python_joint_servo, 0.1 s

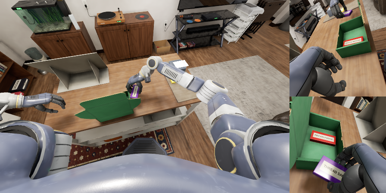R joints 15 62 -77 70 91 -67 -34, 436 68 940, -22 2 -97, 10 99 0, 45, tips 15 15 125, 21 76 125, 4 75 125, -13 75 122, -28 73 109. L joints 102 70 -83 70 114 -94 -80, 295 488 974, -5 -21 -98, -61 78 -13, 26, tips 15 -26 124, 21 -67 125, 4 -67 125, -12 -67 122, -28 -70 109. Torso joints 635. Base. Head 0 60. Camera 73 2 1483, 51 0 -86, 0 -100 0
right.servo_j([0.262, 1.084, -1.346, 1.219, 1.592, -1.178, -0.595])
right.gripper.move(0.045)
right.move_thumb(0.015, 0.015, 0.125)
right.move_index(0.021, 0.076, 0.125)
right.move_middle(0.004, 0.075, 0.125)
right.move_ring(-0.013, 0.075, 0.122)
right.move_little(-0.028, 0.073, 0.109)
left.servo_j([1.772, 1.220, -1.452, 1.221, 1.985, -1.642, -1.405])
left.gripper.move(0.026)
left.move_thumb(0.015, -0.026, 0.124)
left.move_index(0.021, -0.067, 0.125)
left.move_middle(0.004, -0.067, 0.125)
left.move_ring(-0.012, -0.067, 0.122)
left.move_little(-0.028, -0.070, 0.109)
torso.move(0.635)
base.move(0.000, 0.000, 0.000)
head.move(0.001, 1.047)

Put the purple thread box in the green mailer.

right.servo_j([0.049, 1.130, -1.310, 1.040, 1.698, -1.264, -0.817])
right.gripper.move(0.030)
right.move_thumb(0.015, 0.027, 0.123)
right.move_index(0.021, 0.069, 0.124)
right.move_middle(0.004, 0.072, 0.124)
right.move_ring(-0.012, 0.073, 0.121)
left.servo_j([1.773, 1.220, -1.451, 1.222, 1.986, -1.643, -1.404])
head.move(0.004, 1.046)
